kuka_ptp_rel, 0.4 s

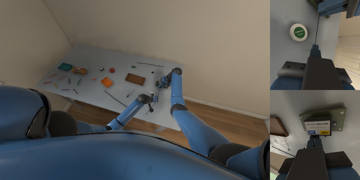R joints 1 32 64 21 -98 7, 610 -147 839, -5 35 -93, -11 -93 -35, 8. L joints -36 1 100 13 -57 36, 468 -119 844, 44 -55 -71, -10 -81 57, 0. Torso joints 680. Base. Camera 96 10 1590, 50 9 -86, 17 -98 0

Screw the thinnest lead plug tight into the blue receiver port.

R: PTP_REL {A1 4.89, A2 -0.52, A3 -3.14, A4 12.14, A5 2.15, A6 -5.73}
R: GRIP(22.9)
L: PTP_REL {A1 -0.17, A2 0.03, A3 0.00, A4 -0.21, A5 -0.01, A6 0.20}
L: GRIP(0.3)
SET_base({forward 0.0, left -0.2, turn_left 0.04})
